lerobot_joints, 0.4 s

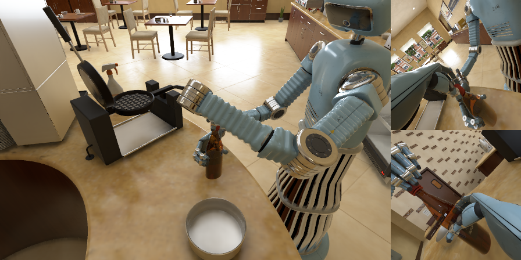R joints 30 2 -22 69 101 -52 2, 473 199 115, -63 78 0, 78 63 0, 68, tips 16 46 129, 25 130 127, 6 131 127, -11 132 123, -28 130 106. L joints 58 65 -29 80 123 -95 -67, 479 204 266, 0 0 -100, 15 99 0, 25, tips 16 -71 127, 25 -114 127, 6 -112 127, -11 -109 122, -28 -111 106. Torso joints 445. Camera 438 828 704, 14 -79 -60, -99 -15 -3
{"right_j1.pos": 30.3, "right_j2.pos": 2.1, "right_j3.pos": -22.0, "right_j4.pos": 69.0, "right_j5.pos": 101.3, "right_j6.pos": -52.3, "right_j7.pos": 2.2, "right_grip.pos": 63, "right_thumb_x.pos": 16.1, "right_thumb_y.pos": 46.2, "right_thumb_z.pos": 128.8, "right_index_x.pos": 24.7, "right_index_y.pos": 130.0, "right_index_z.pos": 127.4, "right_middle_x.pos": 6.3, "right_middle_y.pos": 130.8, "right_middle_z.pos": 127.3, "right_ring_x.pos": -11.4, "right_ring_y.pos": 132.0, "right_ring_z.pos": 122.7, "right_little_x.pos": -27.8, "right_little_y.pos": 130.4, "right_little_z.pos": 106.4, "left_j1.pos": 58.0, "left_j2.pos": 64.6, "left_j3.pos": -29.4, "left_j4.pos": 79.8, "left_j5.pos": 123.0, "left_j6.pos": -95.1, "left_j7.pos": -67.3, "left_grip.pos": 23, "left_thumb_x.pos": 16.1, "left_thumb_y.pos": -71.2, "left_thumb_z.pos": 127.0, "left_index_x.pos": 24.9, "left_index_y.pos": -113.6, "left_index_z.pos": 127.3, "left_middle_x.pos": 6.3, "left_middle_y.pos": -112.2, "left_middle_z.pos": 127.4, "left_ring_x.pos": -11.1, "left_ring_y.pos": -108.7, "left_ring_z.pos": 122.4, "left_little_x.pos": -27.8, "left_little_y.pos": -111.0, "left_little_z.pos": 106.1, "t1.pos": 445.4}

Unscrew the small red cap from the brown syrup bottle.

{"right_j1.pos": 30.2, "right_j2.pos": 2.1, "right_j3.pos": -22.2, "right_j4.pos": 69.3, "right_j5.pos": 101.1, "right_j6.pos": -52.1, "right_j7.pos": 2.7, "right_grip.pos": 49, "right_thumb_x.pos": 16.2, "right_thumb_y.pos": 63.4, "right_thumb_z.pos": 128.5, "right_index_x.pos": 23.9, "right_index_y.pos": 113.7, "right_index_z.pos": 127.3, "right_middle_x.pos": 6.3, "right_middle_y.pos": 121.9, "right_middle_z.pos": 126.3, "right_ring_x.pos": -11.2, "right_ring_y.pos": 127.9, "right_ring_z.pos": 123.1, "right_little_x.pos": -27.7, "right_little_y.pos": 128.6, "right_little_z.pos": 107.1, "left_j1.pos": 53.8, "left_j2.pos": 69.8, "left_j3.pos": -28.5, "left_j4.pos": 87.2, "left_j5.pos": 123.7, "left_j6.pos": -85.6, "left_j7.pos": -59.8, "left_grip.pos": 9, "left_thumb_x.pos": 17.1, "left_thumb_y.pos": -84.0, "left_thumb_z.pos": 123.6, "left_index_x.pos": 24.0, "left_index_y.pos": -102.4, "left_index_z.pos": 125.4, "left_middle_x.pos": 6.3, "left_middle_y.pos": -106.8, "left_middle_z.pos": 125.4, "left_ring_x.pos": -11.2, "left_ring_y.pos": -108.9, "left_ring_z.pos": 122.4, "left_little_x.pos": -27.8, "left_little_y.pos": -111.2, "left_little_z.pos": 106.1, "t1.pos": 444.8}
